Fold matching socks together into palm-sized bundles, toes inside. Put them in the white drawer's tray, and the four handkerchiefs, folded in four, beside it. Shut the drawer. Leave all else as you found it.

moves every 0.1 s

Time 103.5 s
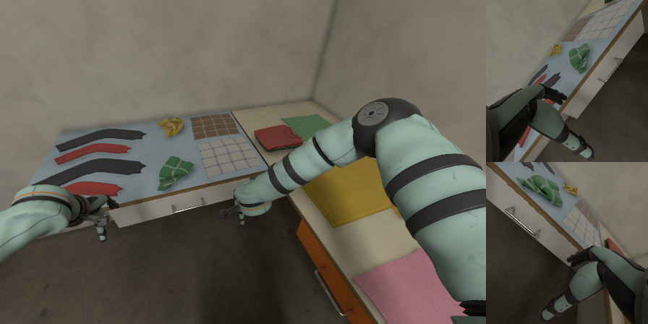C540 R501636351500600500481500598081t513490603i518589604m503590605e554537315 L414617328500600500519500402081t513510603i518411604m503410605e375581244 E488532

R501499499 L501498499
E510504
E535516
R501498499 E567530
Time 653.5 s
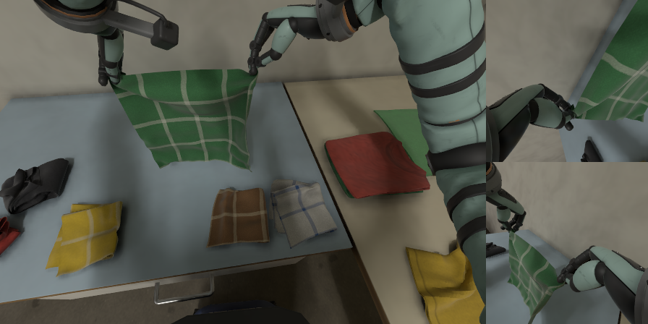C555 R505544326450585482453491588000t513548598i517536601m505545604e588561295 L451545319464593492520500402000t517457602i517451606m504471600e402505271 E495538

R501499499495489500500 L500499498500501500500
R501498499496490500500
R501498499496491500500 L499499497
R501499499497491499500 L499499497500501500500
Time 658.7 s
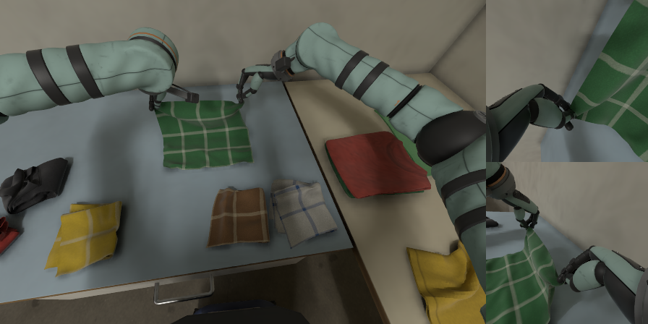C555 R501584358457584467436497577000t513548598i517536601m505544604e582555298 L447584351463593497517504401000t517457602i517451606m504471600e405538286 E495538

Re500469503
Re497471502
Re494473502
Re492474501
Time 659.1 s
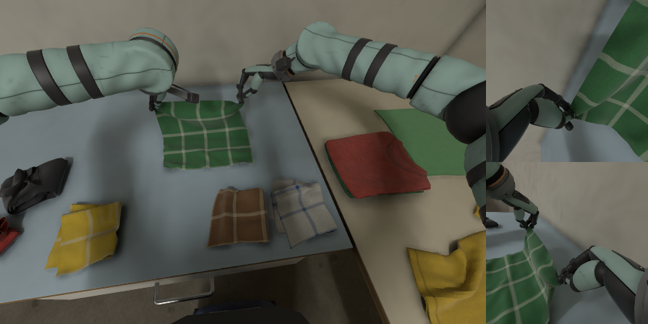C555 R501584358457584467436497577000t513548598i517536601m505544604e582541299 L447584351463593497517504401000t517457602i517451606m504471600e405538286 E495538

Re490476501
hold
hold
hold
hold
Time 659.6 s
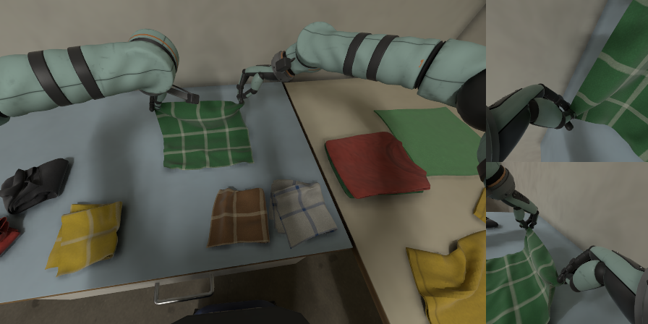C555 R501584358457584467436497577000t513548598i517536601m505544604e580535299 L447584352463593497517504401000t517457602i517451606m504471600e406538286 E495538

R502499492501500501500 L501499492503500500500
R504500485503500503500 L503500486505500501500
R505502480504500503500e521509493 L505501480506500501500
R506503477504500503500e523512492 L506503477506500501500m500500499
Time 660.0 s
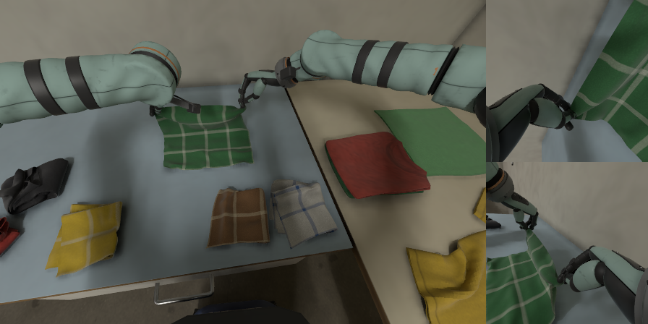C555 R502585353454584470436492577000t513548598i517536601m505544604e587535296 L448585347462592503516510402000t517457602i517451606m504471600e403538284 E495538

R506505478503500503500e520512492 L505505479505499501500
R505506481503500503500e516512493 L504506482504499501500
R504509483502499502500 L504509484504500501500
R503511483502499502500 L503511484504500501500m500500501
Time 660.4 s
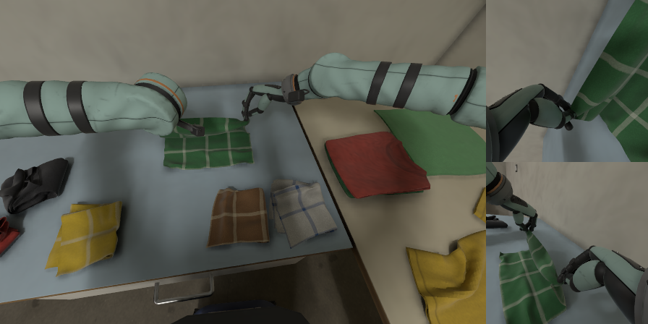C555 R504588345451583474437486576000t513548598i517536601m505544604e595539293 L450589339461591510516518403000t517457602i517451606m504471599e402539284 E495538

R503511484502500502500 L503512485504500501500
R503512484502500502500 L503512485504500501500
R503512484503500503500 L503512485504500501500
R503513485504500503500 L503513486505499501500
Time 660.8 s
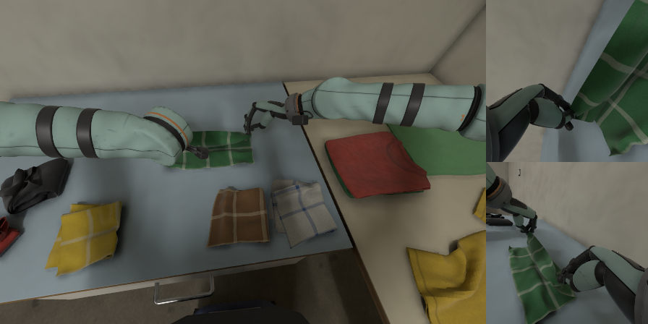C555 R505594339448582478438481576000t513548598i517536601m505544604e600541290 L451594333460590516516524404000t517457602i517451606m504471600e402542284 E495538

R503513485504500503500 L503513486506499501500
R503513485503500503500 L503513486506500501500
R503513485503499503500 L503513487506500501500
R502512486503499503500 L502512487505500501500
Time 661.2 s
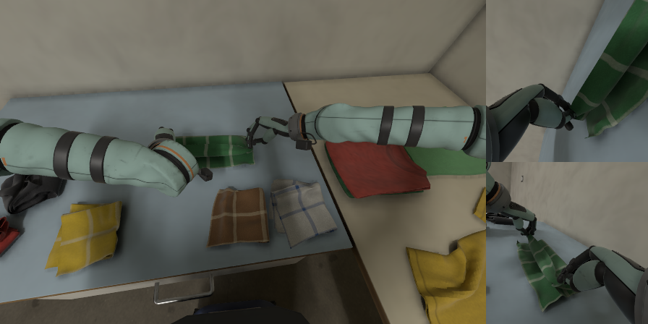C555 R507601333444581482438474574000t513548598i517536601m505544604e604546287 L452601328458588524516533407000t517457602i517451606m504471600e403547285 E495538

R501506491502500502500 L501507491503500501500
R500501496 L501501497
hold
hold
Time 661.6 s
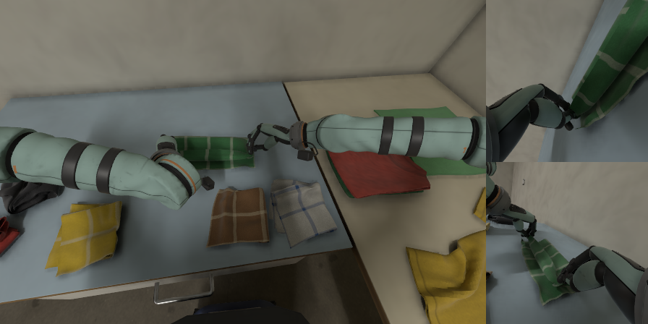C555 R507603331442580484439471574000t513548598i517536601m505544604e605548286 L453603326458587527516536408000t517457602i517451606m504471600e404548285 E495538

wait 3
R498498499
hold
hold
R500498498
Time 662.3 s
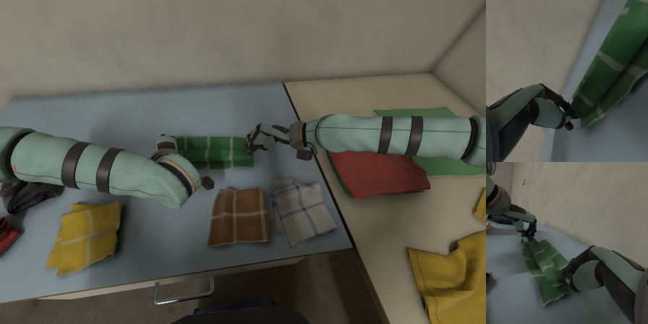C555 R507603331442580484439471574000t513548598i517536601m505544604e605548286 L453603326458587526516536408000t517457602i517451606m504471600e404548285 E495538

hold
hold
R499499497502501500500 L500499497501501500500
R500499494503502500500 L500499496
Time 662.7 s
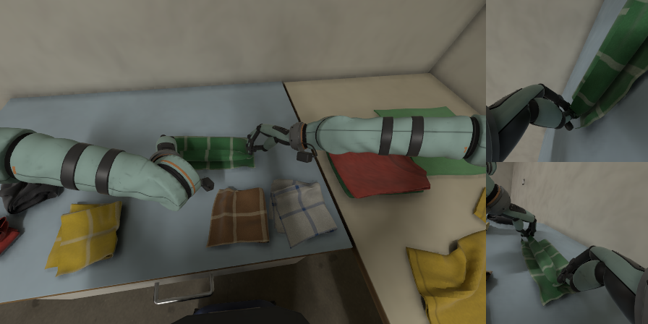C555 R507603331442580486440470574000t513548598i517536601m505544604e605547286 L453603325458586527515536408000t517457602i517451606m504471600e404548285 E495538

R500499491503503501500 L500500495502501500500
R501500490503504501500 L501501493502502500500
R501500489504504501500 L501501493
R502500489504504501500 L501500494502501501500
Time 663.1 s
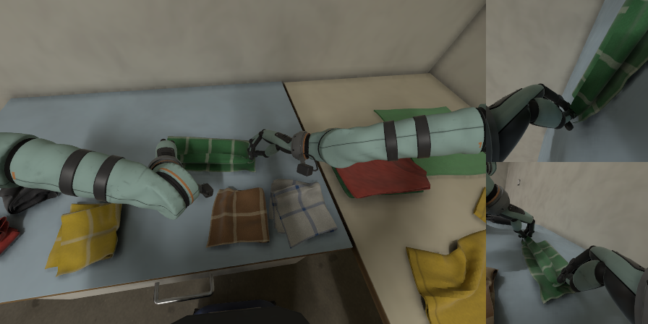C555 R508603327440580493445465575000t513548598i517536601m505544604e603537287 L453604324458586530513538409000t517457602i517451606m504471600e404550285 E495538

R502500489503505500500 L502500493502502501500
R502500489503505499500 L502500493501502500500
R501501489503505500500 L501499493501501500500
R501501490503505500500 L500499494501501500500
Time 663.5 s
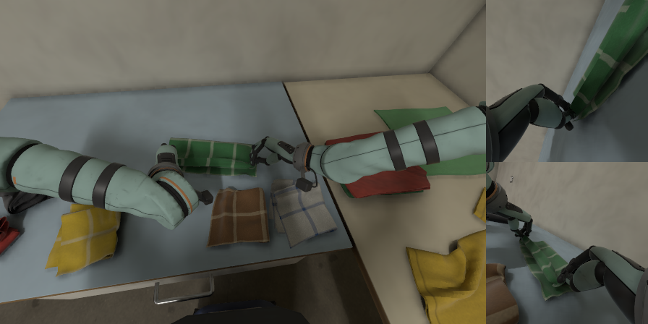C555 R509604323440580502451461578000t513548598i517536601m505544604e600532288 L454604321459585533511540409000t517457602i517451606m504471600e404551285 E495538

R501500492502505499500 L500500495501502500500
R501500494502504499500 L501500496
R500499496 L500499497
L500498498
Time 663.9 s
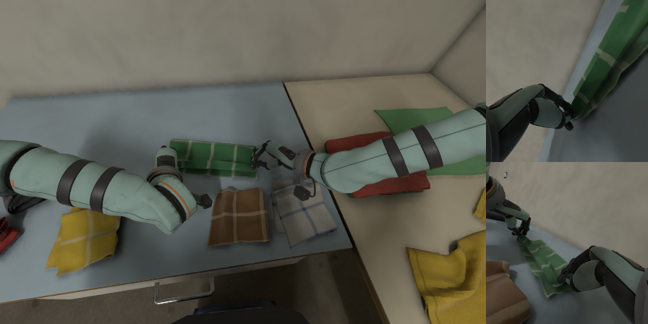C555 R509605322441580506454460579000t513548598i517536601m505544604e599530289 L454605320459585534509541409000t517457602i517451606m504471600e403551285 E495538

hold
hold
L500499498499500500500t500478486
R499498499499501500500t502507496i499496498m499493497 L500499498498501499500t499484491i499519491m500496501
R500498499498501499500t501493502i500506502m499500499 L500498498497501499500t497501499i500508497m499488504
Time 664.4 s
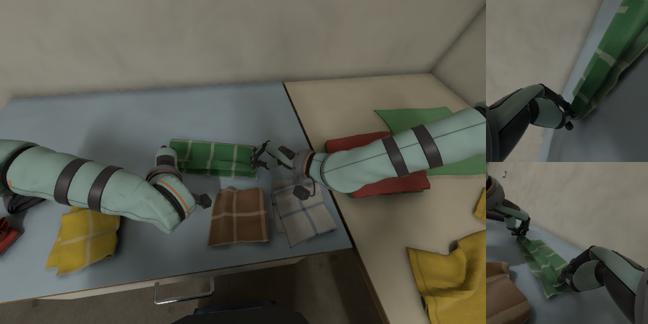C555 R509605322441580506455461580000t512547599i517536601m504544604e599530289 L454605320460586532509539408000t517457602i518451606m504470600e403551285 E495538

R500498498t500483506i501512505m499504501 L500498498496501499500t496509502i500504499m499487504
R499498498498500498500t502477506i501518505m500508501 L501499497496501499500t495516502i500497499m499482504
R499498498498500498500t502476508i501518506m500505501 L501499496496501499500t495512503i500501500m500490503
R500498498498500498500t503467507i502525505m500508501 L500498496495501499500t497514502i500494500m500489502
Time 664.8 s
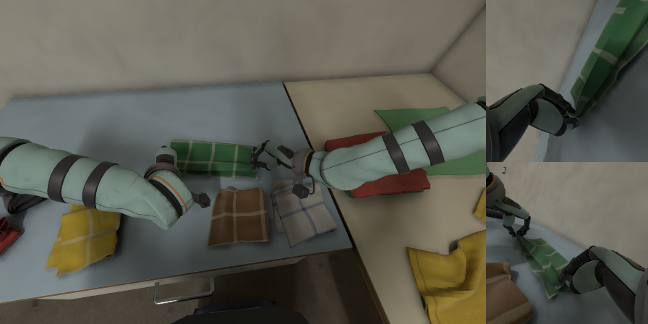C555 R509605321443582504454464581000t512547597i517537600m503547604e598528289 L454605319462588527508532406007t513471604i518451606m503452605e402550284 E495538

R500498498498500498500t503465508i501526506m500505501 L500498496495501499500t499505501i500498500m500495501
R499498498498500498500t504456507i501533505m500510501 L501499496495501499500t500506500i500493500m500492500
R499498498498500498500t505454509i501535507m500506502 L501499496495501498500t501499499i500499500m500498500e498495499
R500498498497500498500t506444506i501543505m500511502 L501499496495501498500t501504500i500494500m500494500
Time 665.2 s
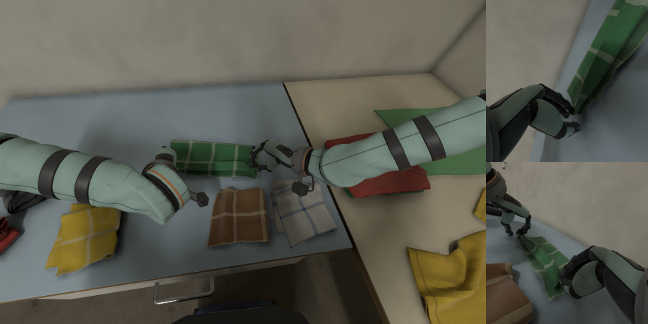C555 R509605320445584501453469582021t513522605i518558605m503553605e596526289 L454605318464591521507525403017t512476605i518446606m503446605e401547283 E495538

R500498497497500498500t507458504i500534503 L501499496495501499500t501500500i500499500m500499500
R500498496497501498500t499502499i500498499 L501499495494502499500t500504500i500495500m500495500
R500499495497501497500t496519500i500485500 L501499494494502498500t500501500i500499500m500499500
R499499494497501496500t497521500i500484500 L501499493494502498500t500503500i500497500m500497500
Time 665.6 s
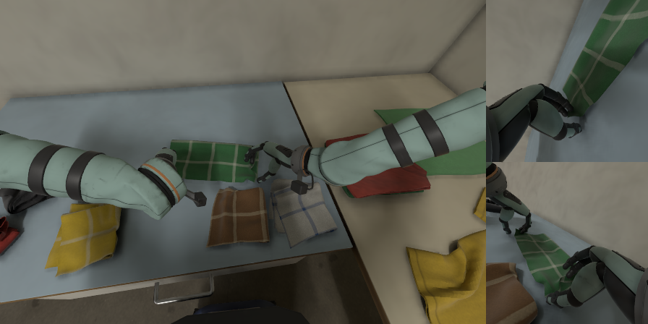C555 R509605319448586497453474584038t514511605i518565605m503559605e594522290 L455606315467593513505516401023t513479605i518443606m503442605e399546282 E495538

R499500493496501496500t498512499i500491500 L501500493493502498500
R499500494496501497500 L501500495494501498500t500502500i500498500m500498500
R499499496497501498500 L501499496496501498500
R500499497t500501500 L501499497497501499500
